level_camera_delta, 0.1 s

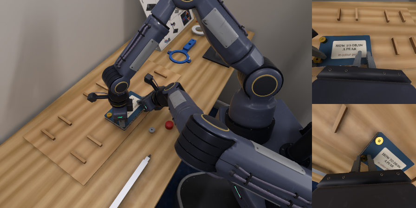R -100 689 472, 0 100 0, -14 0 99, 20. L -29 691 582, -53 70 47, 66 0 75, 15. Base. Camera 731, 3 77 63, 100 -4 0

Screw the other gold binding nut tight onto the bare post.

R500501500500500500480 L500502500500500500500
